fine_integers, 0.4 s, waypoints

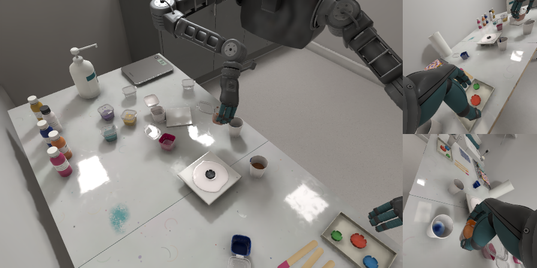R 471 81 114, 17 -18 -97, 72 69 0, 44, tips 15 15 124, 21 73 125, 4 75 126, -13 73 122. L 503 642 122, -9 -12 -99, -78 62 -1, 66, tips 15 -6 125, 21 -87 125, 4 -88 125, -12 -88 122. Base. Camera 1065 478 787, -51 -44 -74, -65 76 0
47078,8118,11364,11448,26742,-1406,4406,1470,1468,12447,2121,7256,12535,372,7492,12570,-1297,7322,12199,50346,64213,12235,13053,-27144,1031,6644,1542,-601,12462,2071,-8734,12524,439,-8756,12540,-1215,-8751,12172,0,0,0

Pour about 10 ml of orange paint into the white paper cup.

45711,8789,11364,10701,26231,-1820,3027,1386,2360,12352,2111,6873,12473,391,7249,12526,-1259,7127,12204,50408,64128,12168,13055,-27146,1039,6595,1548,-608,12464,2065,-8812,12527,443,-8772,12542,-1306,-8718,12174,19,3,-2
